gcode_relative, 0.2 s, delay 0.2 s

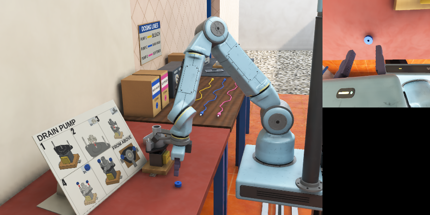R 385 246 74, 10 2 -99, 19 -98 0, 52. Base. Camera 51 1283 643, 33 -89 -30, -94 -33 -5

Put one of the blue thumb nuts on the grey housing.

G91 G1 X0.7 Y0.1 Z-1.0
